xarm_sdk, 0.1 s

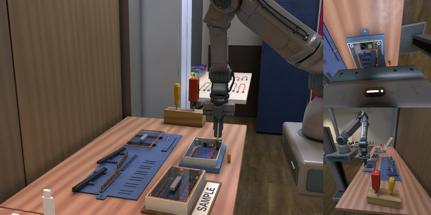R 380 -212 71, 0 0 -100, -100 8 0, 5. Base. Camera 327 1019 470, 21 -95 -24, -98 -21 0
arm.set_servo_cartesian([380.3, -212.4, 70.7, -179.9, 0.0, -94.5])
arm.set_gripper_position(38)
base.move(0.0, 0.0, 0.0)

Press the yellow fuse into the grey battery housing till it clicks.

arm.set_servo_cartesian([382.0, -212.8, 70.3, -180.1, 0.0, -94.5])
arm.set_gripper_position(0)
base.move(-4.2, 0.0, -0.2)
